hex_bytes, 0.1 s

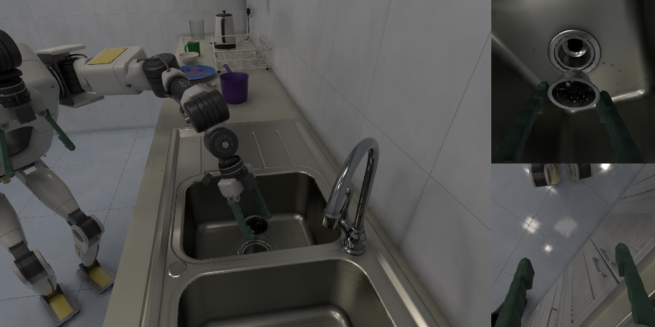R -507 376 588, -7 100 6, 61 0 79, 124. L 19 580 553, 35 91 -22, 54 0 84, 74. Camera 1356, -1 57 82, 100 2 0

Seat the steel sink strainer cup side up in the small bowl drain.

8018018008008008000008257FE859800800800720
